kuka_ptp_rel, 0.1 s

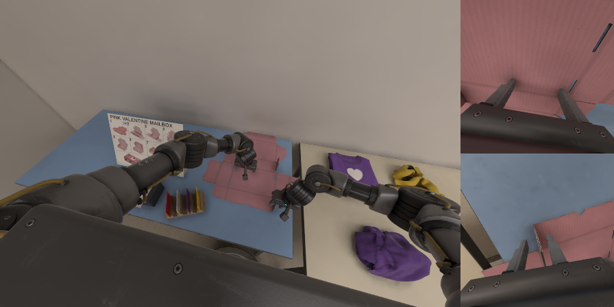R joints 56 30 -91 101 -62 -31 152, 420 -134 49, 8 20 -98, 2 98 21, 37. L joints 62 -2 -97 45 -52 -25 126, 608 41 17, 28 -2 -96, 8 100 0, 85. Torso joints 826. Base. Camera 119 18 775, 60 14 -79, 23 -97 0

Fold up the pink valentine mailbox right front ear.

R: PTP_REL {A1 0.19, A2 -0.22, A3 0.04, A4 -0.31, A5 -0.48, A6 0.51, A7 0.25}
R: GRIP(0.4)
L: GRIP(86.0)
